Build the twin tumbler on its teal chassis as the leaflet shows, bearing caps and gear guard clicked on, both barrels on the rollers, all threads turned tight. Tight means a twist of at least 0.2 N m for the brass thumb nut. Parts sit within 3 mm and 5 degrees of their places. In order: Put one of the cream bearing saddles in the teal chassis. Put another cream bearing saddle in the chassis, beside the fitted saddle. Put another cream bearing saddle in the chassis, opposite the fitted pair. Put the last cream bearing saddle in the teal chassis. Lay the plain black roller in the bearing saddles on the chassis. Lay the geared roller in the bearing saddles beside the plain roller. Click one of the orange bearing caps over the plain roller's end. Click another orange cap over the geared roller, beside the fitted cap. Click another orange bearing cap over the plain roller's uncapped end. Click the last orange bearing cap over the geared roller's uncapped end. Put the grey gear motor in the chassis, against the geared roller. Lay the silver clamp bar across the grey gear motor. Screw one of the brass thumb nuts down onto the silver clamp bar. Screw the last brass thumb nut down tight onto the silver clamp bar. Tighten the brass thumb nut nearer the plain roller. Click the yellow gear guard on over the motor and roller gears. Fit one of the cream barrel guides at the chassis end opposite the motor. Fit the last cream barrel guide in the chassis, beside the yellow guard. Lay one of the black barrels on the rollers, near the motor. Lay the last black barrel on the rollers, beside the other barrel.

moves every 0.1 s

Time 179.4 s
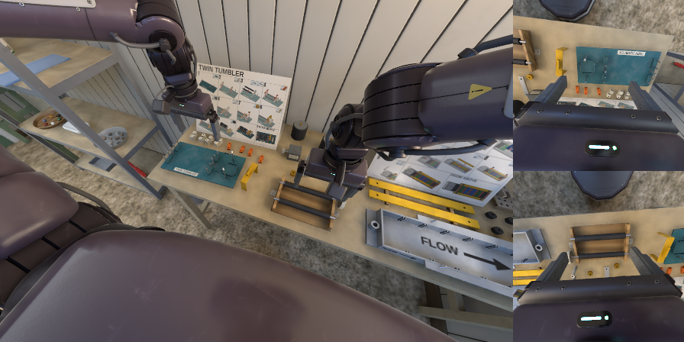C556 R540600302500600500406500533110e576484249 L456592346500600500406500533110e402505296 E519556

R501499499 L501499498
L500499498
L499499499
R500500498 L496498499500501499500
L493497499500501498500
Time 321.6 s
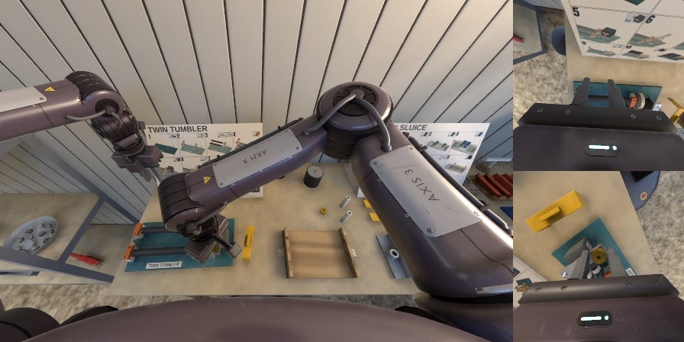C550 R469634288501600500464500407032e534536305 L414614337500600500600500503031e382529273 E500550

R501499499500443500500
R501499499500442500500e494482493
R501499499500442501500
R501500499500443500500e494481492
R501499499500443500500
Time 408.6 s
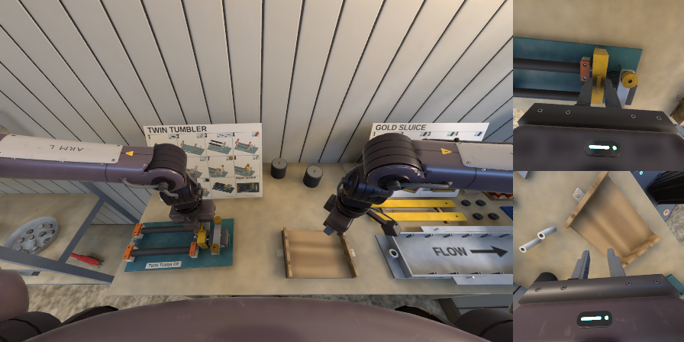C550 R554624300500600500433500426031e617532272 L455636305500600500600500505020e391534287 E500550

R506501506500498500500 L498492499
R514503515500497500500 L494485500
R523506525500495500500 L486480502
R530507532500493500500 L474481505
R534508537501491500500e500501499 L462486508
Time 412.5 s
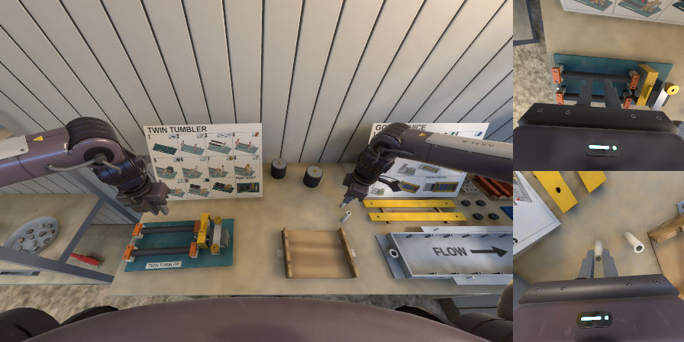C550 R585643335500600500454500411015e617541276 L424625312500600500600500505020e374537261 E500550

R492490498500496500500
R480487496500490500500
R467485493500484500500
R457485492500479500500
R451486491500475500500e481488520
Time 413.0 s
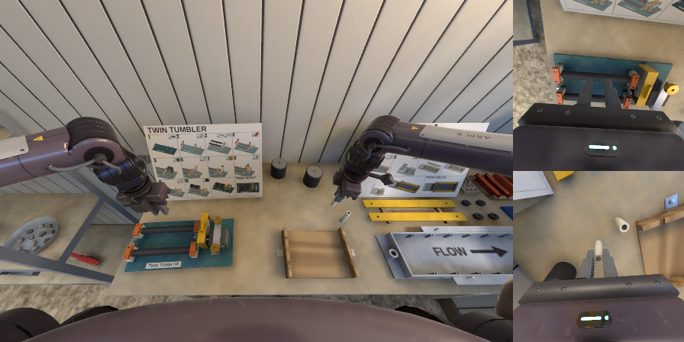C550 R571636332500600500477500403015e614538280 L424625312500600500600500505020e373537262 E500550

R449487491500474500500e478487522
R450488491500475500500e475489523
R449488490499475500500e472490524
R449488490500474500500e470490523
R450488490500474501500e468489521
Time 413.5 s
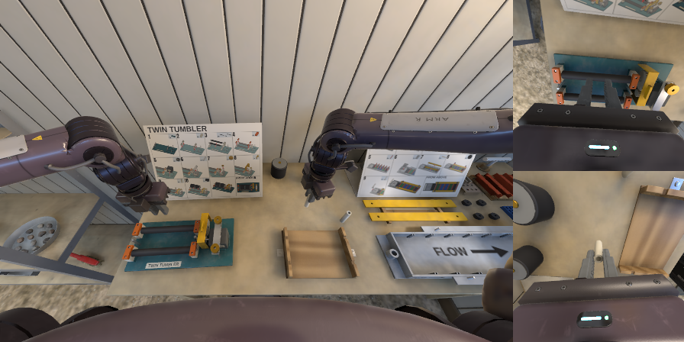C550 R542629328501600500527500404015e600531292 L424625312500600500600500505020e374537261 E500550

R450487491500475501500
R450487491500475500500
R450488491500475500500
R450488491500475501500
R451487491500474501500e457489510
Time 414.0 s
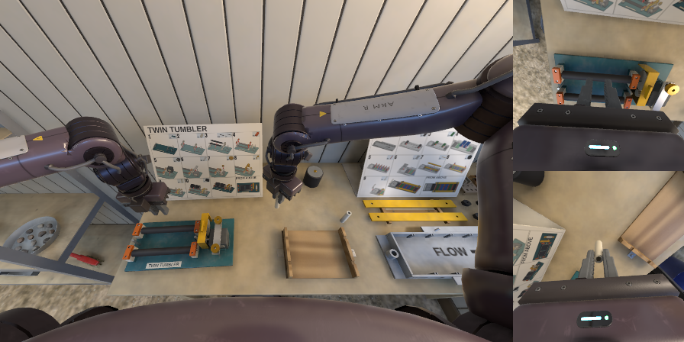C550 R514622323500600500570500428015e579525301 L424625312501600500600499505020e374537261 E500550

R451487491500474500500
R450487491500475500500
R450488490500475501500
R451488491500475501500
R454488492500476501500e455491495
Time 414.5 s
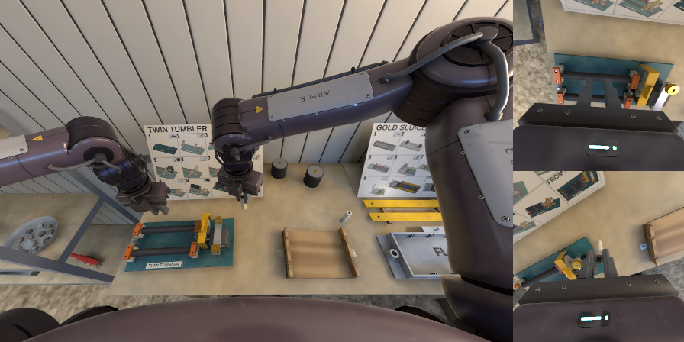C550 R486615319501600500596499471015e554520303 L424625312501600500600499505020e374537261 E500550

R457489492500478501500
R465491493501482500500
R473493494500486500500
R482494496500490501500
R491496497500494501500
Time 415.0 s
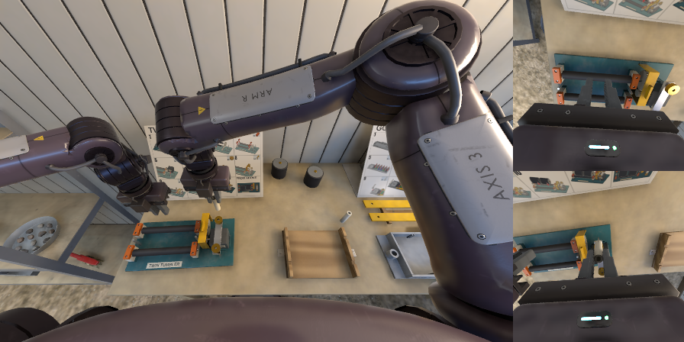C550 R468611316501600500600499503015e537517300 L424625312501600500600499505020e375537262 E500550

R497498498
hold
hold
hold
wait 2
R503500499
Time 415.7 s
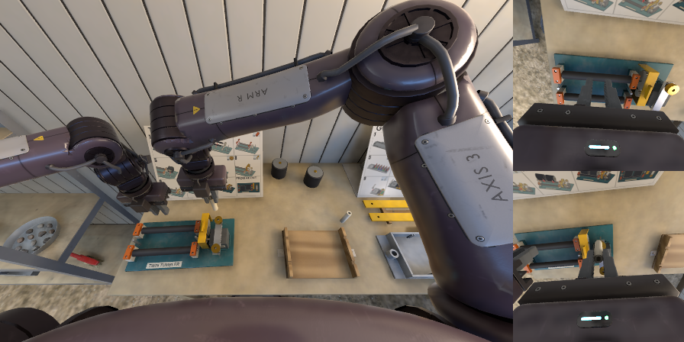C550 R466611315500600500600500505015e536517299 L424625312501600500600499505020e375537262 E500550

hold
R502499499
hold
hold
hold
B499505500
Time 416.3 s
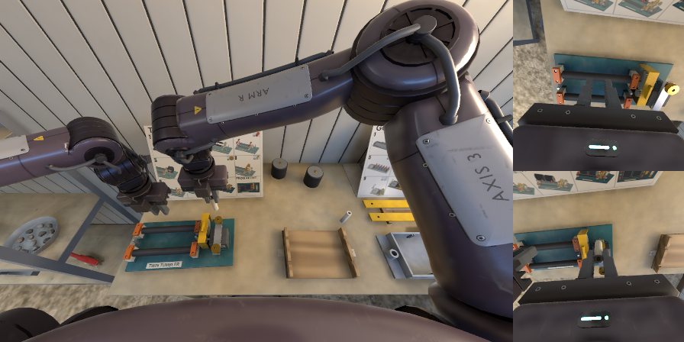C550 R466611315500600500600500505015e536517299 L424625312501600500600499505020e375537262 E500550

B496513500
B494522500
B491530500
B489537500
B487543500
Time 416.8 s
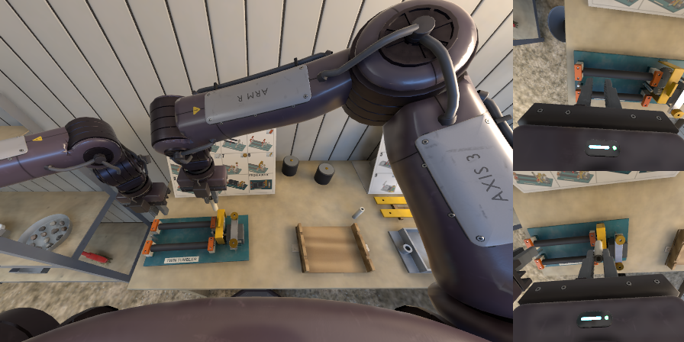C550 R466611315500600500600500505015e538517300 L424625312500600500600500505020e376537262 E500550

B487547500
L501499499 B486550500
B485552500
B485552500
B486550500
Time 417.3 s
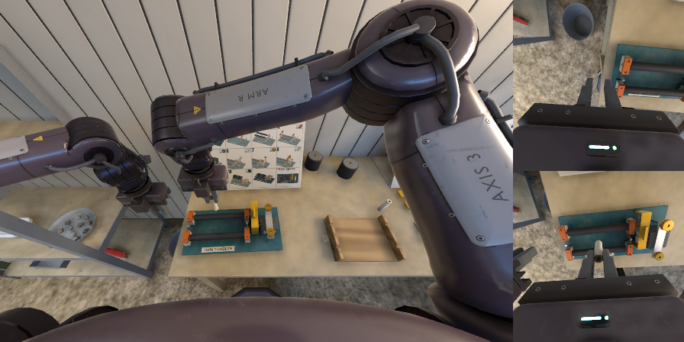C550 R467611315500600500600500505015e539517300 L424625312501600500600499505020e378537262 E500550

B486547501
B487543501
B489537500
B492530500
B494522500
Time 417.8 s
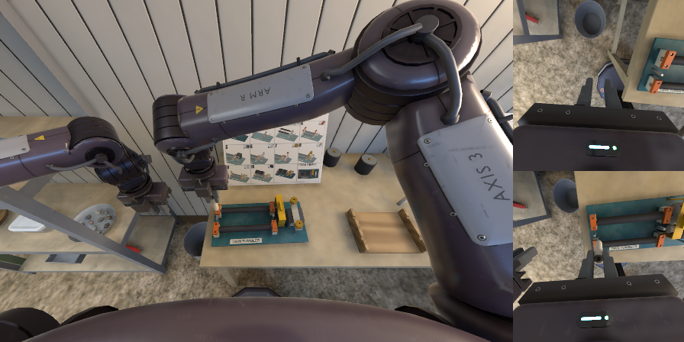C550 R467611316500600500600500505015e539517300 L425625313501600500600499505020e377537263 E500550

B496513500
hold
hold
hold
hold
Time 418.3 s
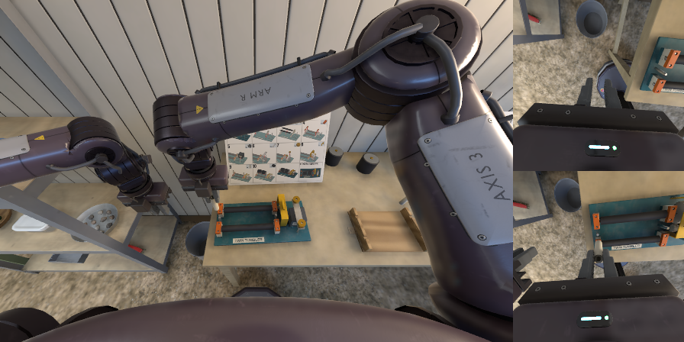C550 R467611316500600500600500504015e536517299 L424625312500600500600500505020e374537262 E500550

hold
hold
hold
hold
hold
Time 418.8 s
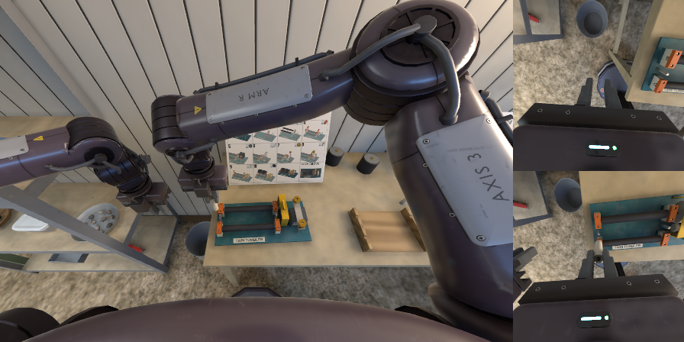C550 R467611315500600500600500505015e537517299 L424625312501600500600499505020e375537262 E500550

hold
R501505499
R500512499
R501519499
R502523500
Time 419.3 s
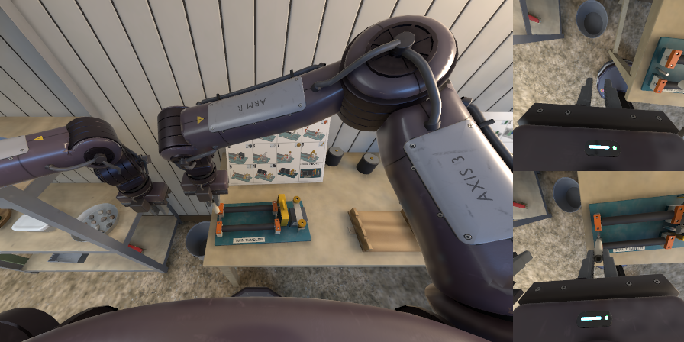C550 R467618316500600500600500505015e536520300 L424625312501600500600499505020e375537262 E500550

R502519500
R501511499
R501504499
hold
hold
hold
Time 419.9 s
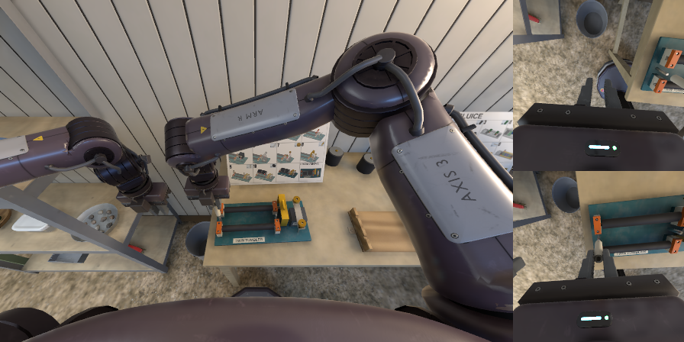C550 R467622316500600500600500505015e535523302 L424625312501600500600499505020e375537262 E500550

R502504498501499500500
R502509498
R501511498
R501509498
R501508499
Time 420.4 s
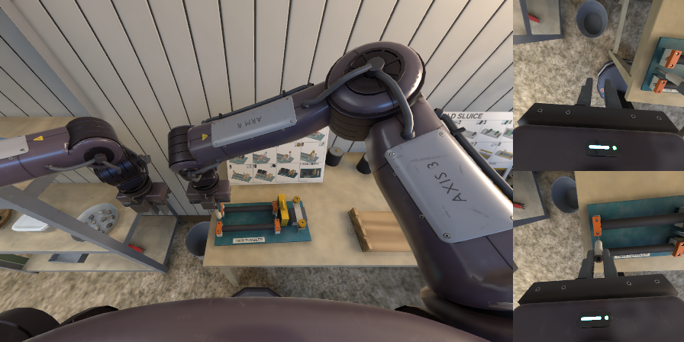C550 R467627316500600500600500505015e534526302 L424625312501600500600499505020e375537262 E500550

R501508499
R501509499
R501512499
R501514499
R501515499
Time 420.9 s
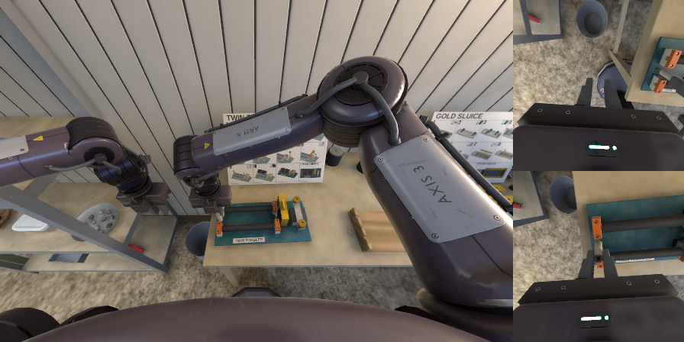C550 R467633316500600500600500505015e533530303 L424625312501600500600499505020e375537262 E500550

R501514499
R501513498
R502510499
R502507499
hold
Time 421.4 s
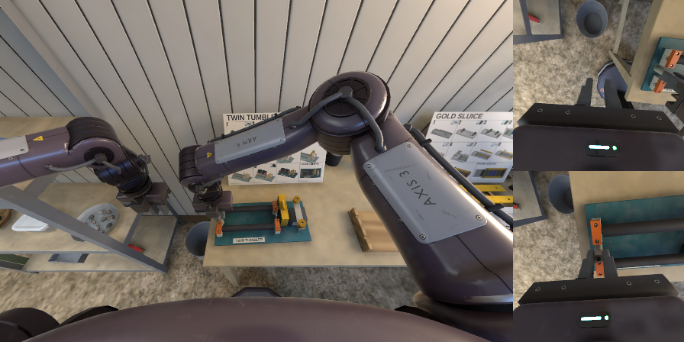C550 R467640316500600501600500505015e532534304 L424625312501600500600499505020e375537262 E500550

R501501499
hold
hold
R501501499500500500516
hold
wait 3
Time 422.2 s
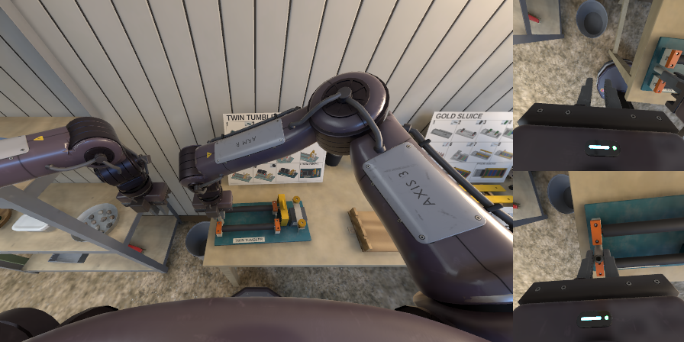C550 R467640316500600500600500505024e531534304 L424625312501600500600499505020e374537262 E500550

hold
hold
hold
R501495499
R502490499
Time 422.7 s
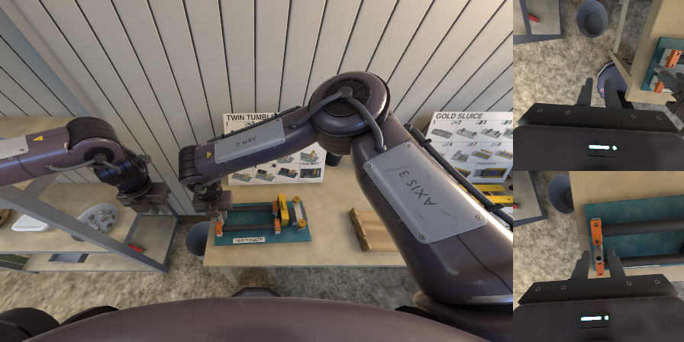C550 R467639316500600500600500505031e532534304 L424625312501600500600499505020e375537262 E500550

R506482499500501500500
R512474500500502500500e513482499
R523474502500503500500e522480500
R536481503500504500500
R546490504500505500500
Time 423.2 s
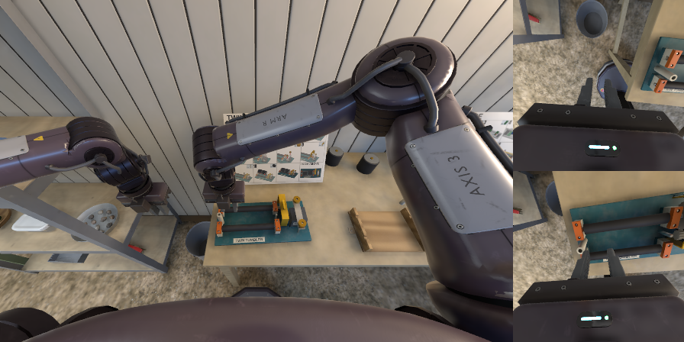C550 R479628317500600501600500500031e543525304 L424625312501600500600499505020e375537262 E500550

R551496505500506500500
R553499506500506500500
R553500506500506500500
R552500505500507500500e542495493
R552500505499507500500
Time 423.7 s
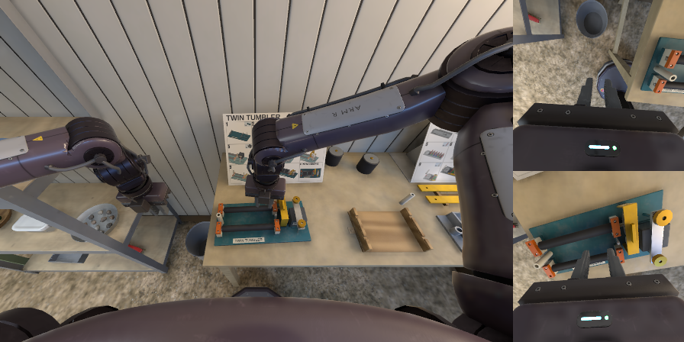C550 R508628321499600501599501487031e569522303 L424625312501600500600499505020e374537261 E500550

R552499505500506500500
R553499505500506499500
R553500505500506499500
R553500506500507500500
R553499506500507500500e540511479
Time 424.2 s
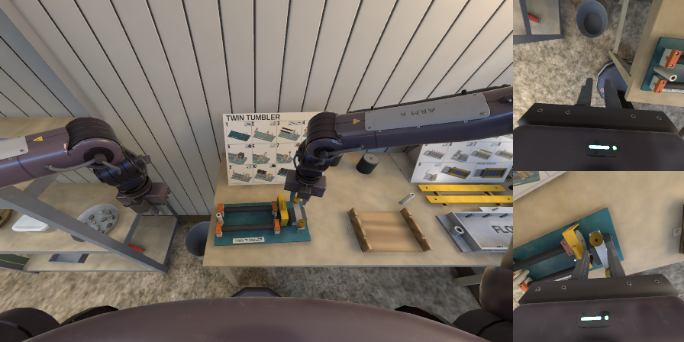C550 R537628325500600501597501475031e593523294 L424625312501600500600499505020e374537261 E500550

R553499505500506500500e536513478
R552500505500506500500e534516477
R552500506500506499500e532516476
R553500505500507499500e525510476
R553499506500507500500e520506477
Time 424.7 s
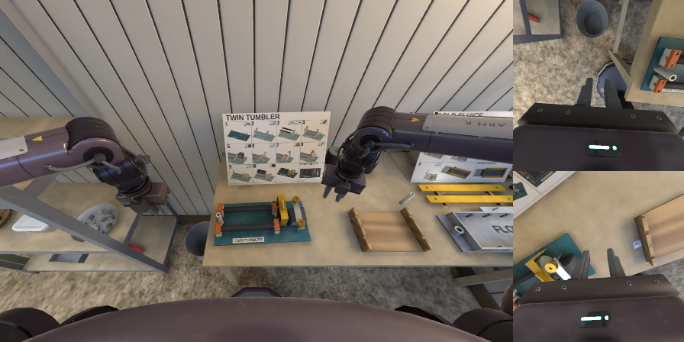C550 R566627328500600500593500463031e612530279 L424625312501600500600499505020e374537261 E500550

R552499506500506500500
R552500505500506499500
R552500505500507499500
R552499505500507499500
R552499506500506500500
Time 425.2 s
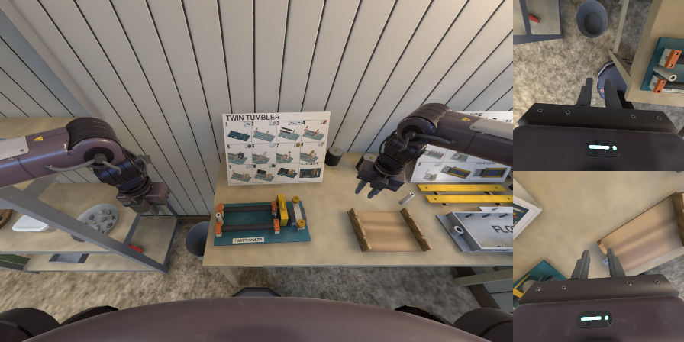C550 R595628332500600500588500452031e621535267 L424625312501600500600499505020e373537261 E500550

R552499506500506500500
R551500505500507499500
R551500505500507499500
R551499506501506499500
R551499506501506499500
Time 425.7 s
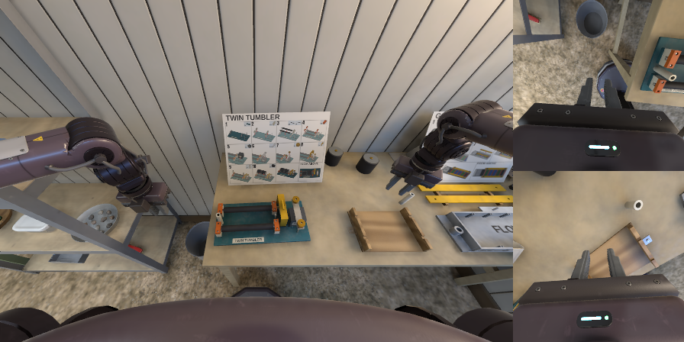C550 R624628336500600500581500441031e623538264 L423625312500600500600500505020e373537261 E500550

R550500505500506500500e496506511
R547500505500506500500
R540503504500505499500
R530507503500504499500
R519509501500503499500
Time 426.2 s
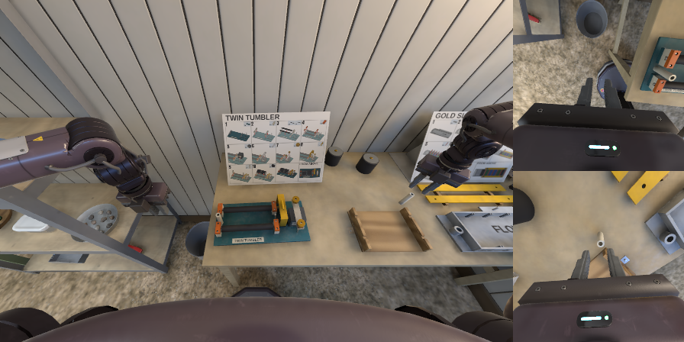C550 R647631338499600499575500434031e620540271 L423625312500600500600500505020e373537261 E500550

R509508500
R502506499e498508505
hold
hold
R499498499
hold
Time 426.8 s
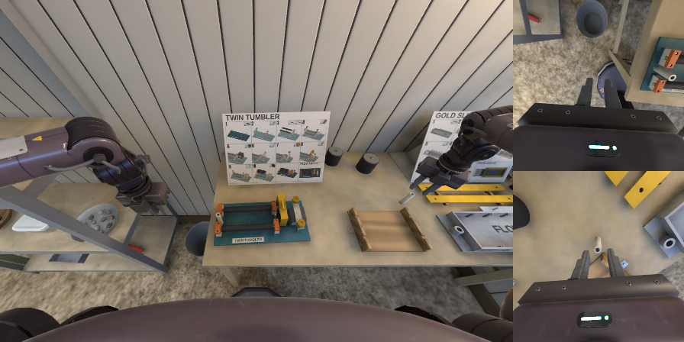C550 R648633338500600500574500433031e619543273 L423625312500600500600500505020e373537261 E500550

hold
hold
R497498499
hold
hold
R498505498
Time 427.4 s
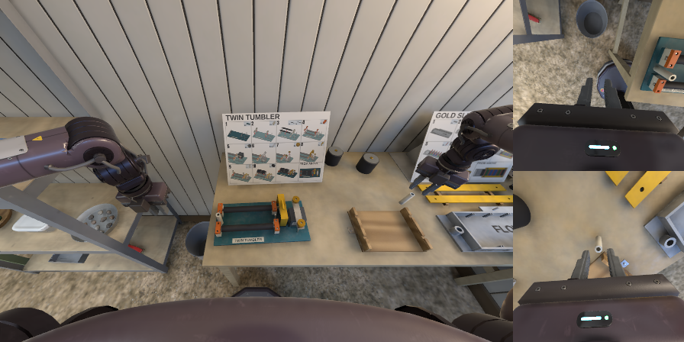C550 R648633338500600500574500433031e619543272 L423625312500600500600500505020e373537261 E500550

R498512498
R498517498
R498518499501500500500
R499515498
R500510498
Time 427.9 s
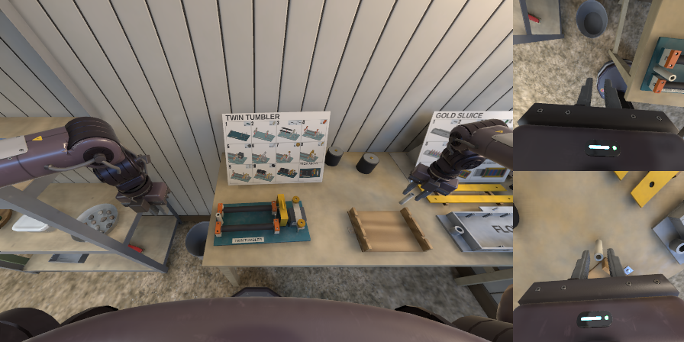C550 R647642338500600500574500433031e619546273 L423625312500600500600500505020e373537261 E500550

Re497507504
hold
R499499498
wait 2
R499498499500500500470
hold
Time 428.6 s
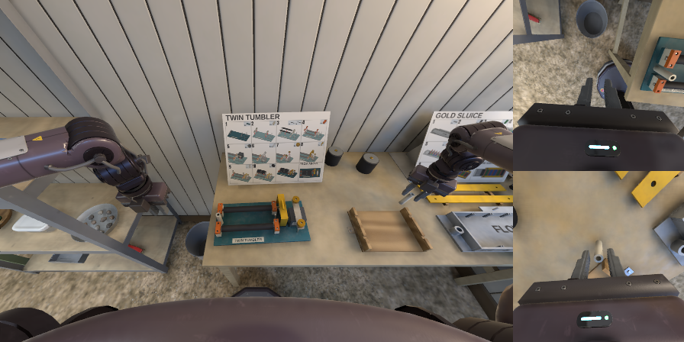C550 R647643338500600500574500433031e620548273 L423625312500600500600500505020e373537261 E500550

R499499499
hold
hold
hold
R499498499
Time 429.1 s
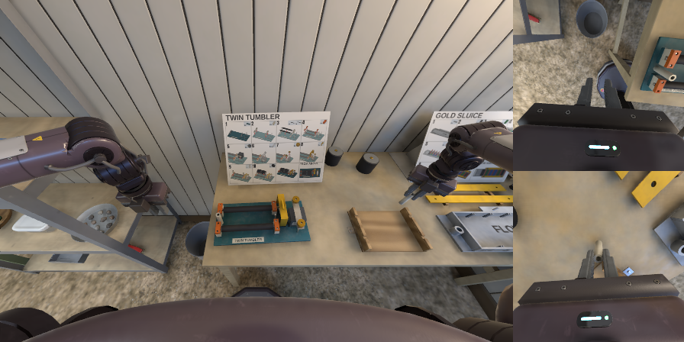C550 R647643338500600500574500433015e619548273 L423625312500600500600500505020e373537261 E500550

R499492499
R499484499
R499473498
R499462498
R497456498
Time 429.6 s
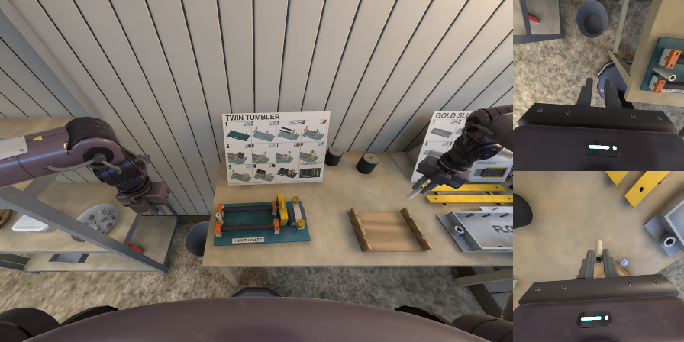C550 R647629338500600501574500433015e620544271 L423625312500600500600500505020e373537261 E500550

R493457498500501500500
R483463497499503500500e500485494
R471472495499505500500e500480492
R459484492499507500500e502485489
R449493490500509500500e504493487
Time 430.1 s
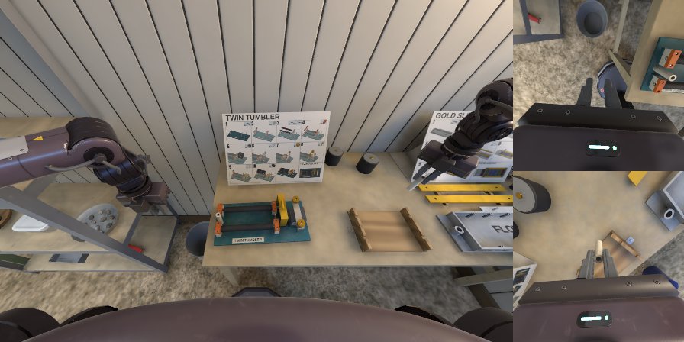C550 R632614336501600500568500427015e622535264 L423625312500600500600500505020e373537261 E500550

R446498490500509500500e503496491
R445499490500509501500e501497496
R445499491500509501500
R446499491500509501500
R445499491500509501500
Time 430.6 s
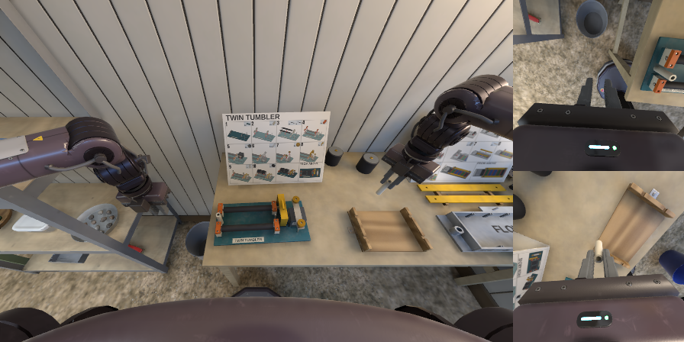C550 R602614331501600501554500416015e623534261 L424625312500600500600500505020e373537262 E500550

R445500491499510501500
R445500491499510501500e490489517
R445500491500509501500
R445499491500509501500
R446499491500509501500
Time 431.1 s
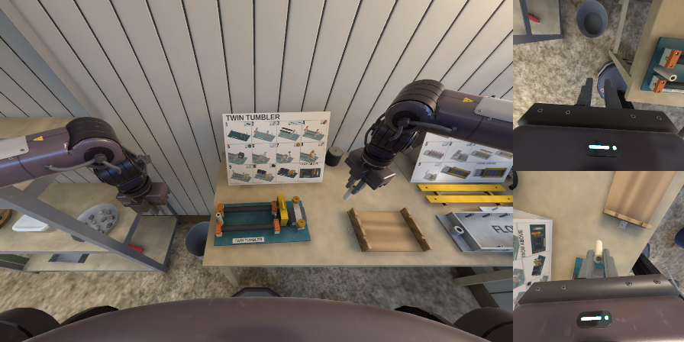C550 R572614327500600500537500407015e619530270 L424625312500600500600500505020e374537262 E500550

R445499492500509500500e477483527
R446500491500509500500e472480528
R446499491500509501500e472487527
R446499491500510501500e471493528
R447499491500510501500e467495529
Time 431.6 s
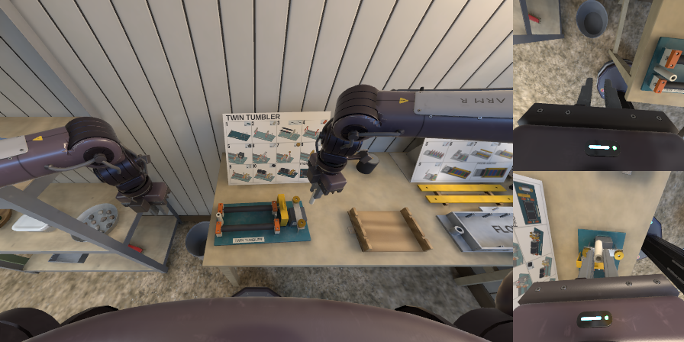C550 R542614322501600500520500402015e604523285 L424625312500600500600500505020e374537261 E500550

R447500490500509501500e464496528
R449502491500509501500e463499526
R454505492500508501500e464502523
R465512494500506501500
R478517496500504500500
